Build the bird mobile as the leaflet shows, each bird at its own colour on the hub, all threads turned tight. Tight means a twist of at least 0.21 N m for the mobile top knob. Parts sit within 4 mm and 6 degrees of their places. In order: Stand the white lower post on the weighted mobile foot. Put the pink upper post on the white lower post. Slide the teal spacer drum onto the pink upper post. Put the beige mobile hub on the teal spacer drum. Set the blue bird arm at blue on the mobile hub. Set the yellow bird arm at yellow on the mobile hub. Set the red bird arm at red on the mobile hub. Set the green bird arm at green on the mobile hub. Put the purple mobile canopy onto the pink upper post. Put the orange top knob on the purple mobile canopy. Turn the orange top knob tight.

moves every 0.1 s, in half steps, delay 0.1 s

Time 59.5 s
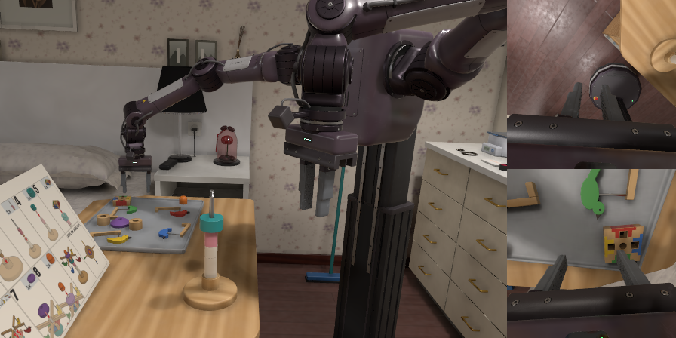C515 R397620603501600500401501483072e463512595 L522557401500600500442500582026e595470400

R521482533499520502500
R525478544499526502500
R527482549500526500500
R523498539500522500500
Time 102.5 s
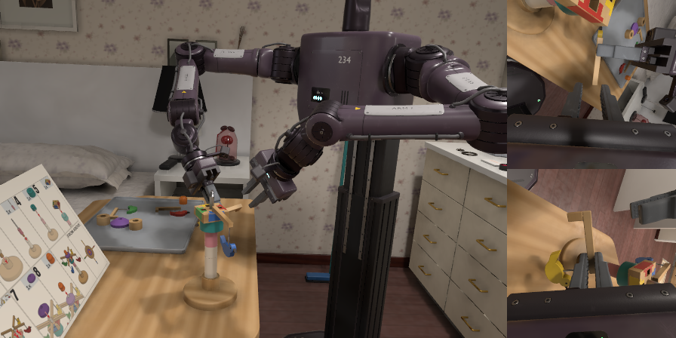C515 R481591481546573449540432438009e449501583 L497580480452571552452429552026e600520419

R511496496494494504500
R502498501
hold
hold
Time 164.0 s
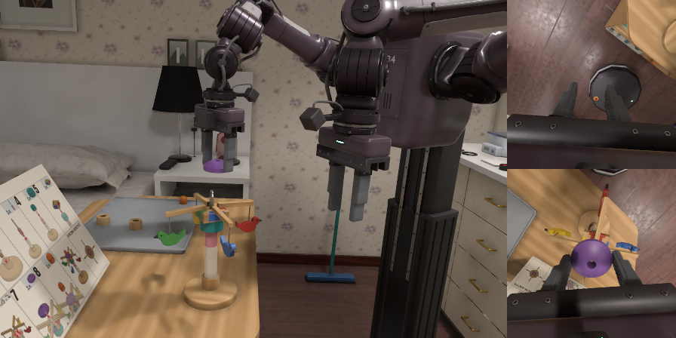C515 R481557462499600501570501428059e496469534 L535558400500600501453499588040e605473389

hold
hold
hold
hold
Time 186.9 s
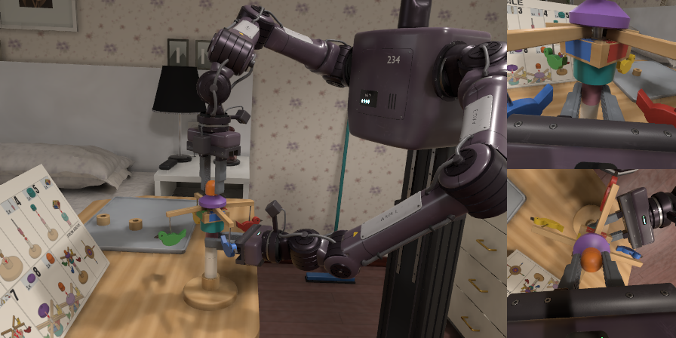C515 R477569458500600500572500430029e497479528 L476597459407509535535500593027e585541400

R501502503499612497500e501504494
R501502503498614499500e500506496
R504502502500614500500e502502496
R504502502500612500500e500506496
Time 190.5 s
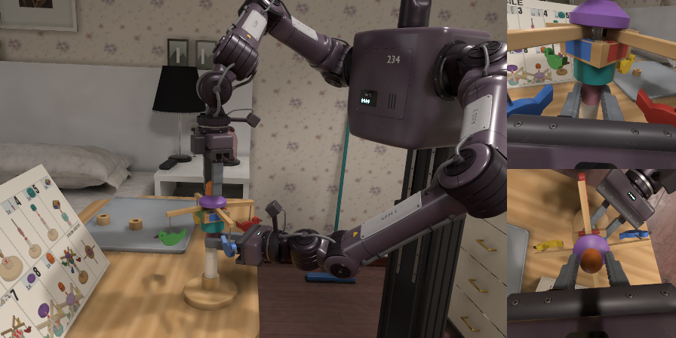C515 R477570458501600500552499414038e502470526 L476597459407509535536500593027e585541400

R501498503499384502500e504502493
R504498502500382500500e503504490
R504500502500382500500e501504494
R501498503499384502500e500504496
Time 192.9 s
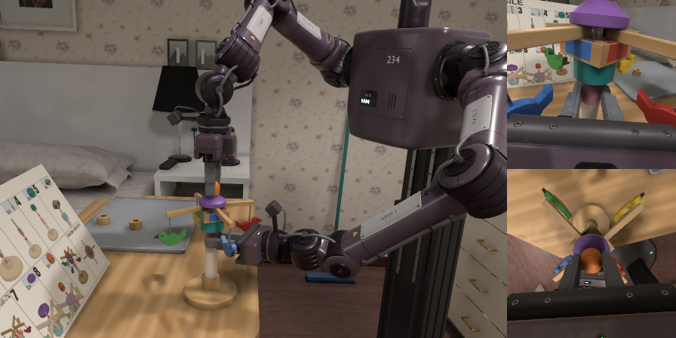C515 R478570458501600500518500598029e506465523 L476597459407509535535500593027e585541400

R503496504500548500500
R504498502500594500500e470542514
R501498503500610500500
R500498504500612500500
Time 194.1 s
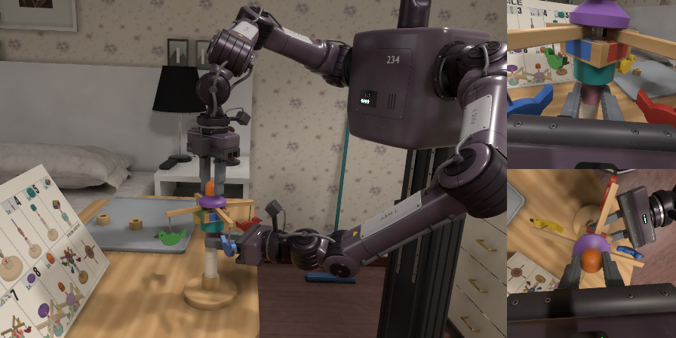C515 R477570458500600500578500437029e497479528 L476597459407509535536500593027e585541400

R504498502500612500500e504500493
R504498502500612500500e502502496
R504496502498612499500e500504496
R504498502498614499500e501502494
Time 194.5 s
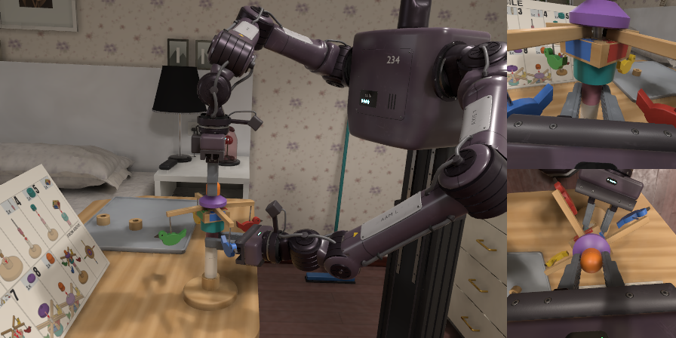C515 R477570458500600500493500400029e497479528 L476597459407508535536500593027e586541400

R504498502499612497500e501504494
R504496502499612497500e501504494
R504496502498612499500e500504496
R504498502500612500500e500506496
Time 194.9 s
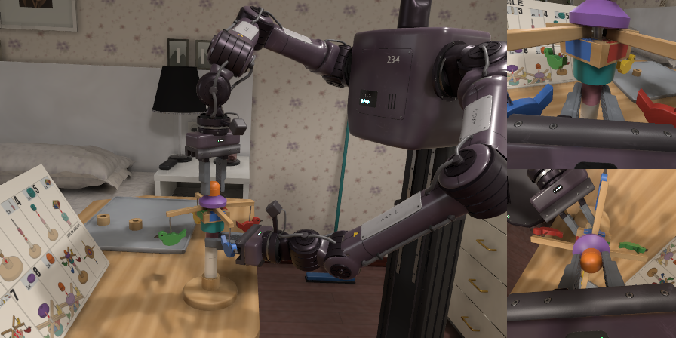C515 R477570458500600500420500440029e497479528 L476597459407508535536500593027e586541400

R504498502500614500500e502504492
R501498503499614497500e504498493
R501496503498612499500
R504496502500612500500e500506496
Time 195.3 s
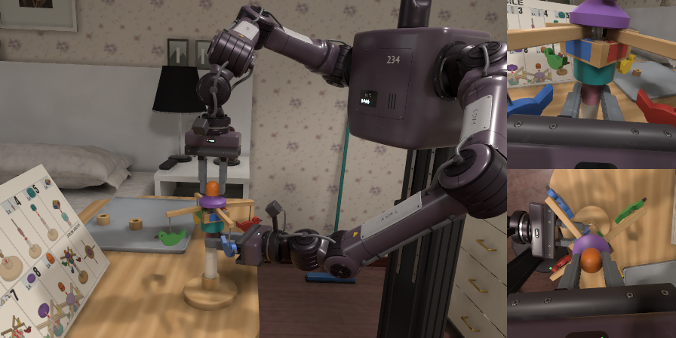C515 R477570458500600500402500522029e497479528 L476597459407509535535499594027e586541400

R501498503499614497500e501504494
R502498501498606499510
R504496502498566499509
hold
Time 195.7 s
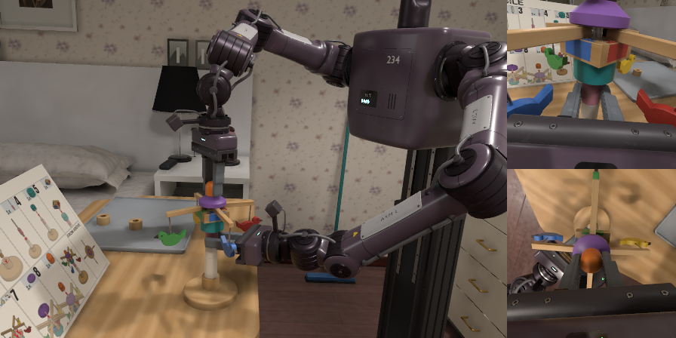C515 R478570458500600500447500585029e496481528 L476597459407509535535500594027e586541400

hold
R503498504
R503500504500500500500
R503500504500492500500
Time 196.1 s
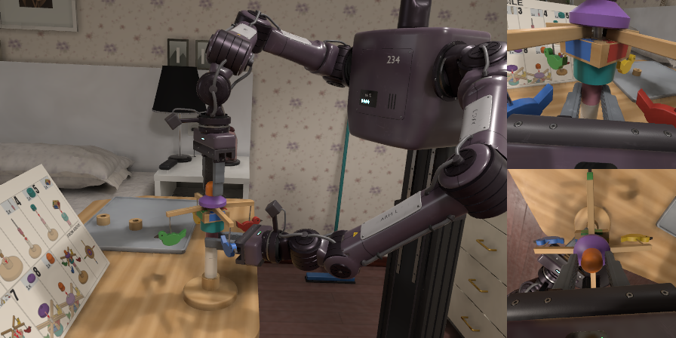C515 R478570458500600499450501587038e496482529 L476597459407509535535500593027e586541400

R501500503500450500500
R501498503500406500500
R501498503500388500500e513474487
R503498504499384502500
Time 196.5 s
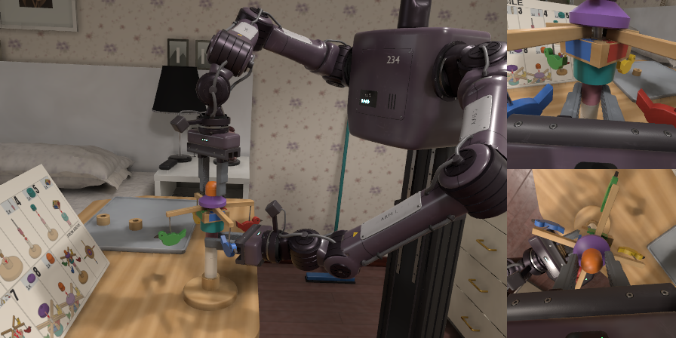C515 R477570458501600500416501554038e496480528 L476597459407509535535500593027e586541400

R503498504499384502500
R504498502500384500500e519474485
R502498501500382500500
R501498503499382502500
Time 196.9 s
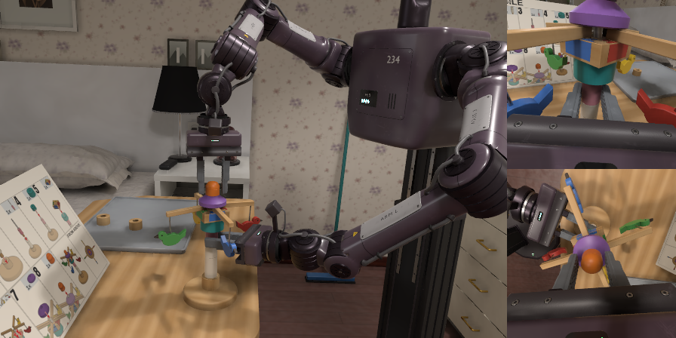C515 R478570458501600500405500469038e500473527 L476597459407509535535500594027e585541400

R501498503499384502500e505494494
R503498504500384500500
R503500504500384500500e503502495
R501498503499384502500e496508498
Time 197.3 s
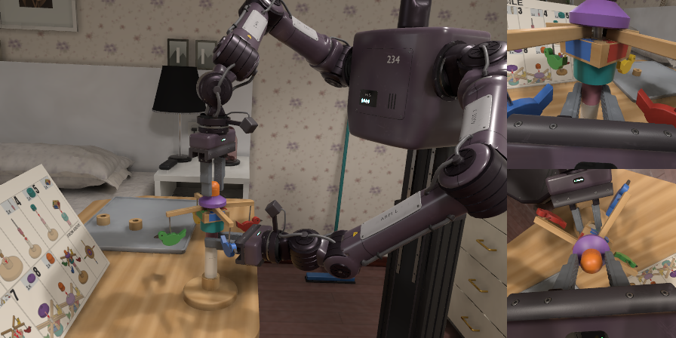C515 R478570458500600500454500411038e502469525 L476597459407509535535500593027e585541400

R501500503500382500500e496510498
R503500504500382500500e500506496
R503500504500384500500e500506496
R501496503497384501500e500502496
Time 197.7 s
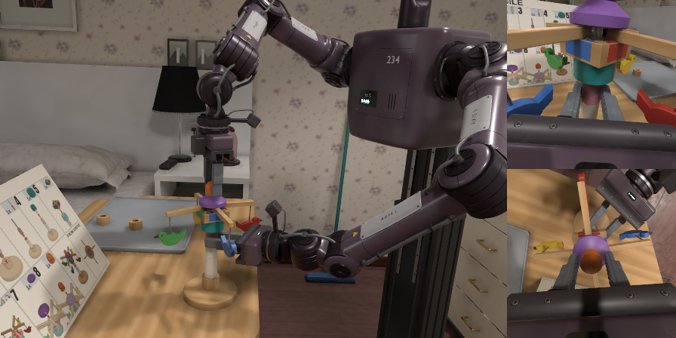C515 R478570458500600500551500414038e502470526 L476597459407509535535500594027e586541400

R502498501498382499500e503500495
R503498504500384500500e502504492
R503498504499384502500e500504496
R501500503499382502500e500504496
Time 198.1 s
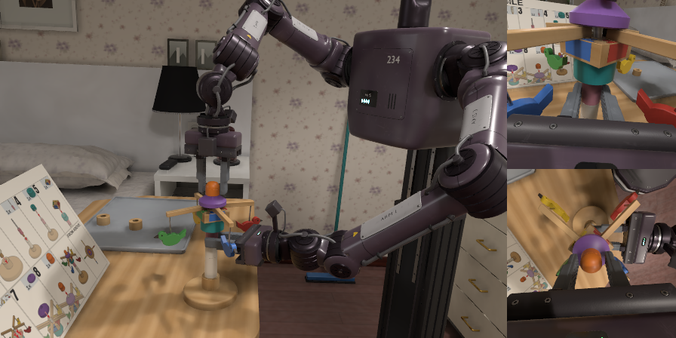C515 R478570458500600500599500485038e502470526 L476597459407509535535500593027e586541400

R501500503500384500500e501506494
R502498501500384500500e501506494
R504498502500382500500e503502495
R503498504500382500500
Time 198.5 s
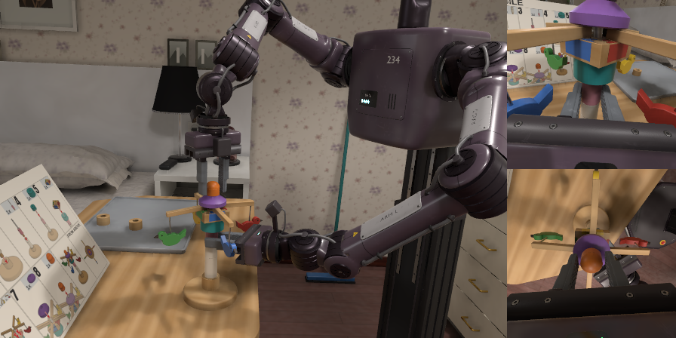C515 R477570458500600500574500567038e502470526 L476597459407509535535500593027e586541400

R501498503499384502500
R501498503499392502486
R503498504500432500500
hold
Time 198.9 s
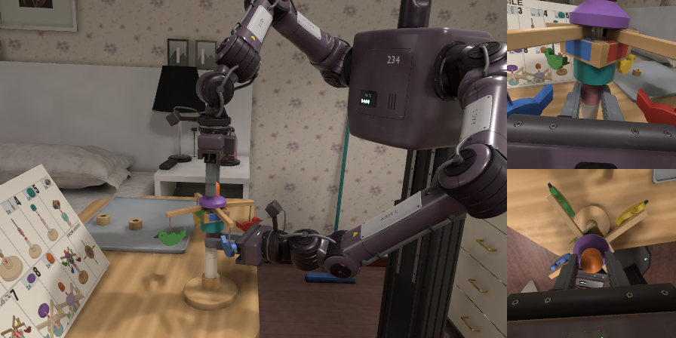C515 R478570458500600500501500600038e505465524 L476597459407509535535500593027e586541400

hold
hold
hold
R501498503500550500493
R501498503500598500504
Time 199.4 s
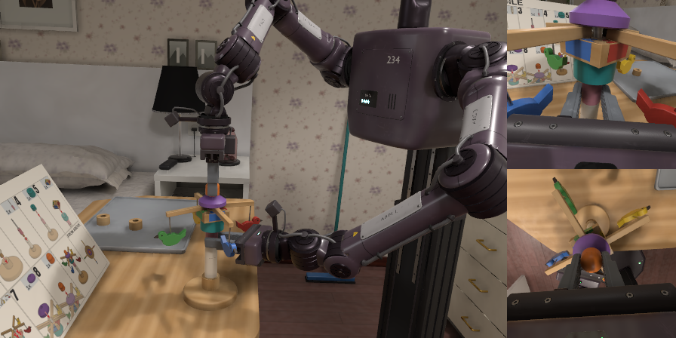C515 R478570458500600500498500600029e506465523 L476597459407509535536500593027e586541400

R501498503500614500500
R501498503498616499500
R503498504498616499500
R503498504500616500500
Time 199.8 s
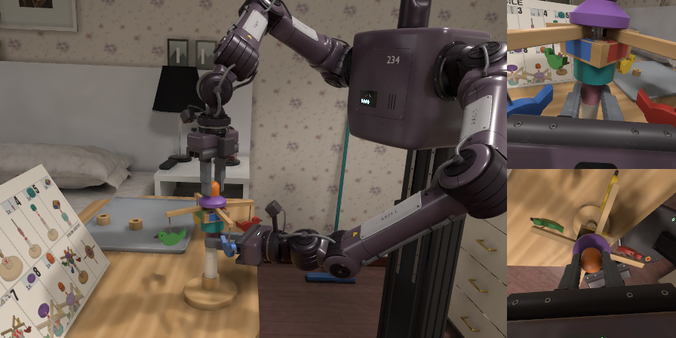C515 R477570458500600500570500571029e501470526 L476597459407509535536500593027e585541400

R503498504501618498500
R501498503501618498500
R503498504500616500500
R504498502500616500500e494520499
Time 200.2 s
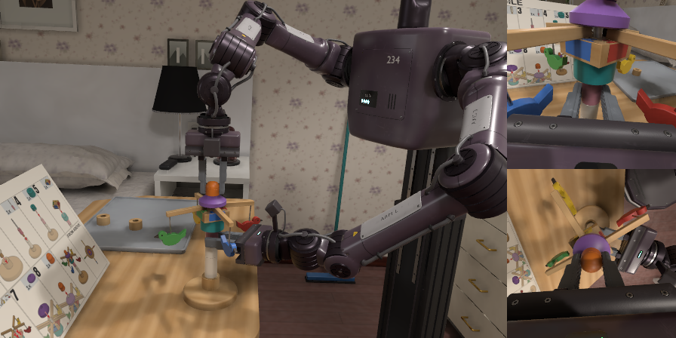C515 R477570458500600500600500501029e498477528 L476597459407509536536500593027e586541400

R503498504499616497500e498510495
R504498502499616497500e501504494
R504498502500616500500e503500495
R504498502500616500500e503500495
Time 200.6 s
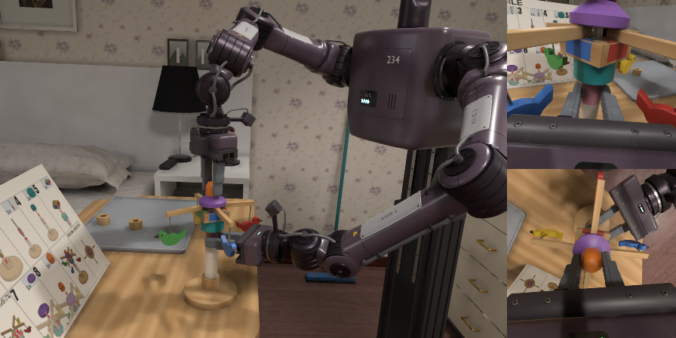C515 R477570458500600500555500416029e497480528 L476597459407509535536500593027e586541400

R504498502498616499500e500504496
R504498502498616499500e500504496
R504498502498616499500e501502494
R504498502498616499500e500506496
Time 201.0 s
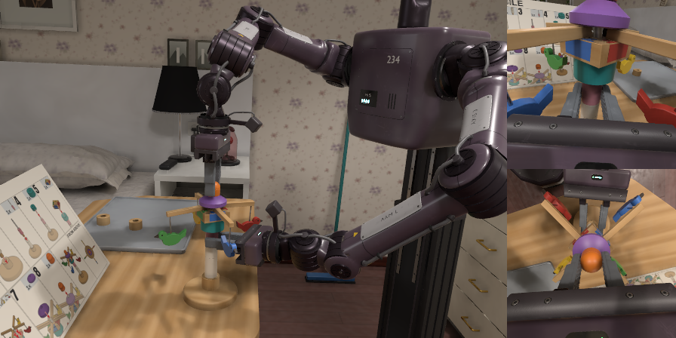C515 R477570458500600500470500405029e497479528 L476597459407508535536500593027e586541400

R504498502498618499500e500506496
R502498501498618499500e500506496
R502498501498616499500e500506491
R502498501498616499500e501502494
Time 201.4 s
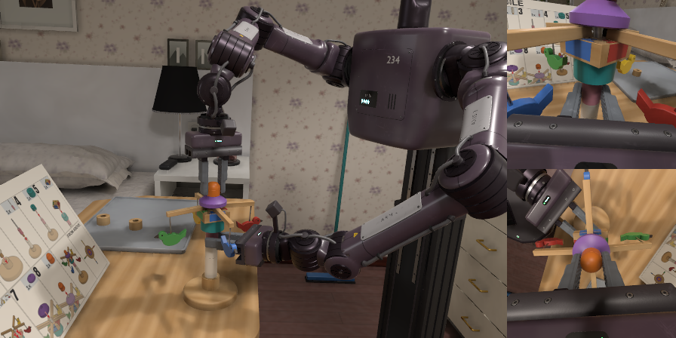C515 R478570458500600500412500453029e497480528 L476597459407508535535500594027e586541400

R504498502500616500500e503500495
R503498504501616498500e501506494
R503498504499618497500e501504494
R501498503498610499510
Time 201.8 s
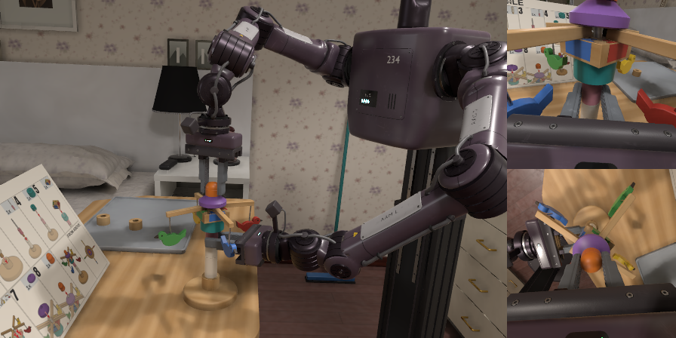C515 R478570458500600500412500548029e497480528 L476597459407509535535499594027e586541400

R502498501500568500500
hold
hold
R503498504498500499500
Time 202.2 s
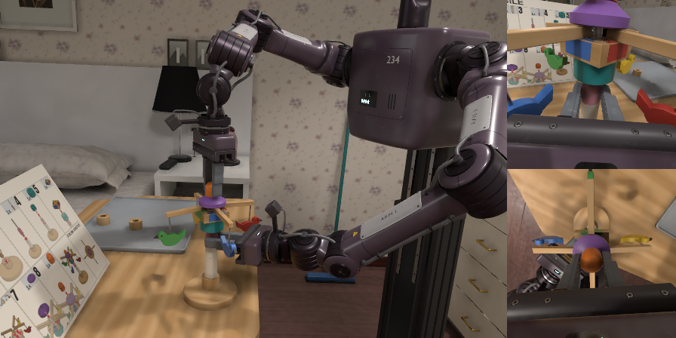C515 R477570458500600500449500586037e496481528 L476597459407509535535499594027e586541400

hold
R502500505500492500500
R503500504500450500500e508486488
R504498502500406500500
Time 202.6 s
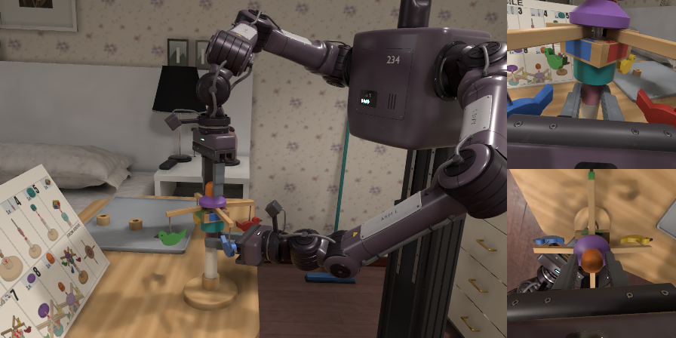C515 R477570458500600500447501585039e496481529 L476597459407509535535500594027e585541400

R503498504499388502500
R503500504499384502500e515474488
R501498503500382500500
R501496503500382500500
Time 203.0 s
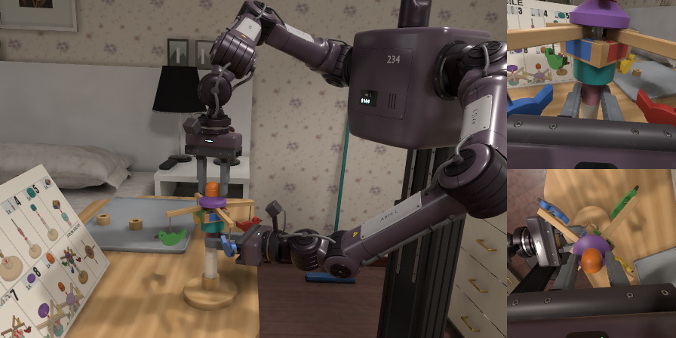C515 R478570458500600499406500533039e498475527 L476597459407509535535500593027e585541400

R503498504500384500500
R503500504499384502500e510490489
R501498503499384502500e504500493
R501498503500384500500e500504496
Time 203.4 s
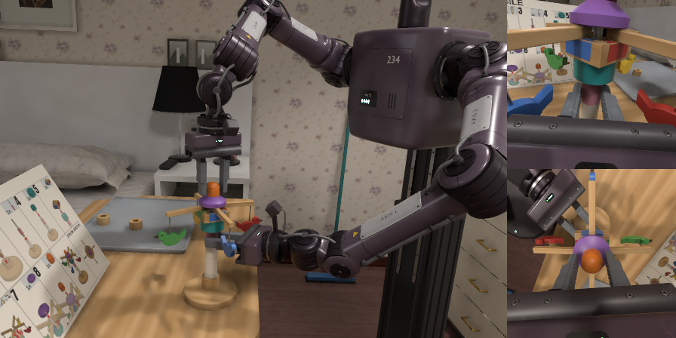C515 R478570458500600500415500447039e502470526 L476597459407509535535500593027e585541400

R501498503500384500500e500506496
R503500504500382500500e500506496
R504498502497382501500e502500496
R502498501497382501500e503500495
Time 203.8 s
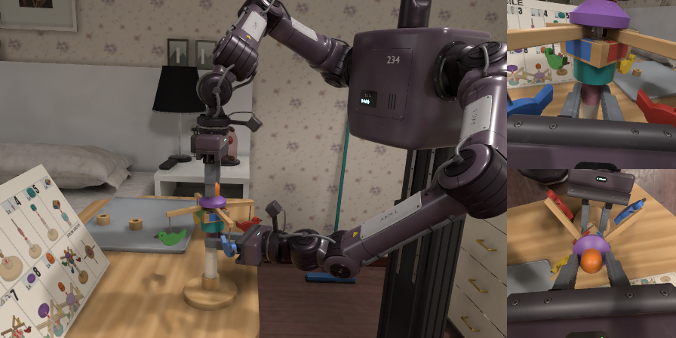C515 R478570458500600500499500400039e502470526 L476597459407509535535500594027e586541400

R501498503500384500500e501504494
R501498503500384500500e499506493
R503500504499384502500e500504496
R503500504499384502500e499508497
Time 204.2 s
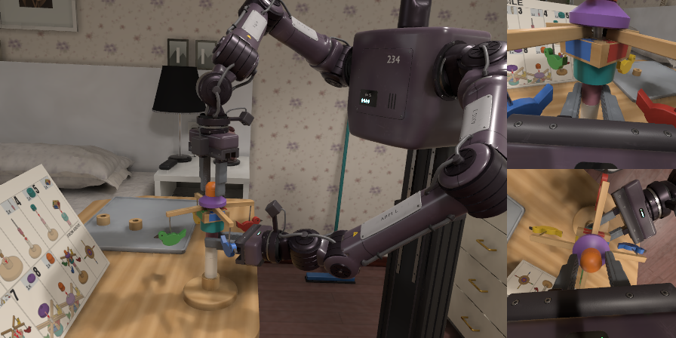C515 R477570458501600500577499436039e502470525 L476597459407509535535500593027e585541400

R503498504500384500500e501504494
R501498503500382500500e502502492
R501498503499382502500e501502494
R504500502500384500500e501504498
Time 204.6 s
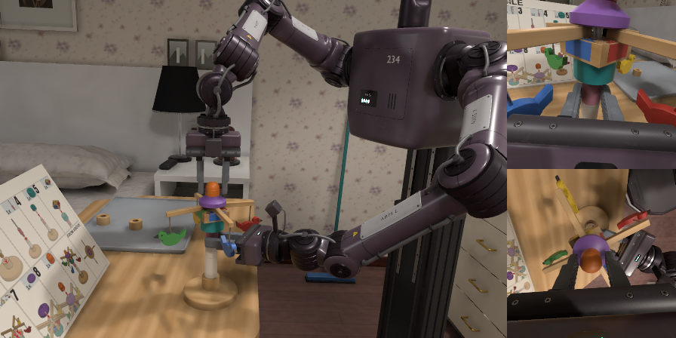C515 R477570458500600500598500520039e502469525 L476597459407509535535500594027e585541400

R503498504500384500500e501506494
R501498503500382500500
R501498503500382500500
R502498501499392502485
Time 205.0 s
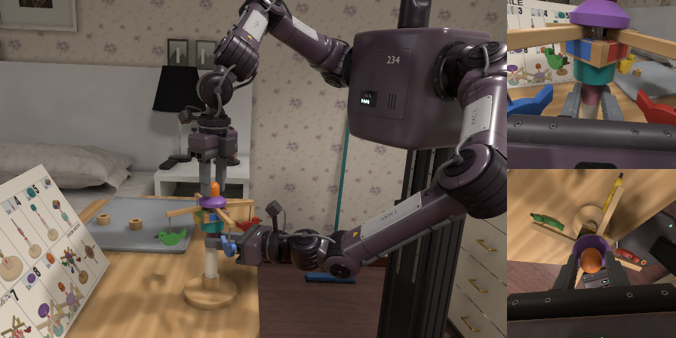C515 R478570458500600500546500589039e503469525 L476597459407509535535500594027e586541400

R501498503500434500500
R503498504500478500500
hold
R501498503498500499500
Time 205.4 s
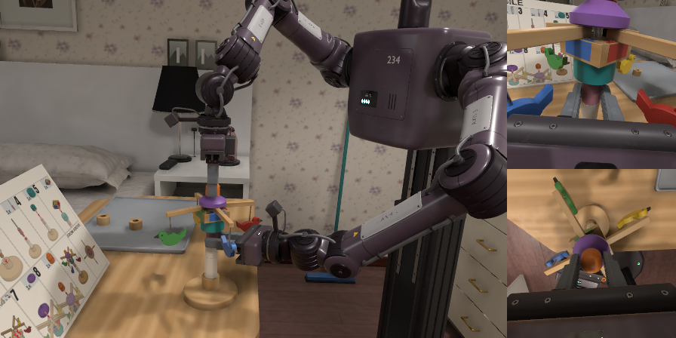C515 R478570458500600500496500600030e506465523 L476597459407509535535500593027e586541400

hold
R502498501500500500492
hold
hold
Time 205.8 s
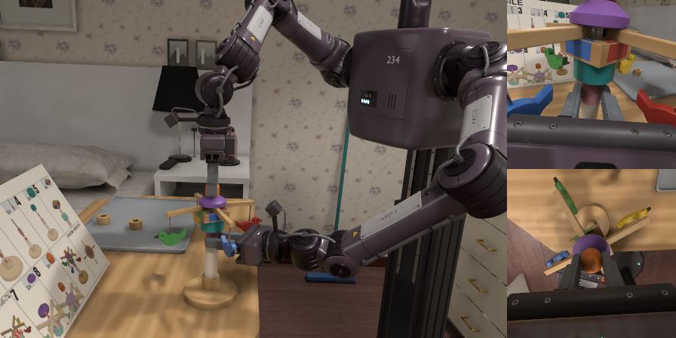C515 R477570458500600500496500600029e506465523 L476597459407509535535500594027e586541400

hold
R503498504498550499500
R503498504498600499500
R501500503498616499500
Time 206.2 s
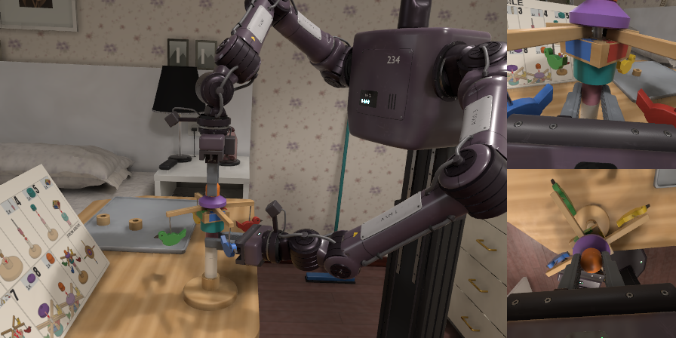C515 R478570458500600500511500599029e505466524 L476597459407509535536500593027e586541400

R501500503500616500500
R501498503500616500500
R503498504500616500500
R503500504498618499500
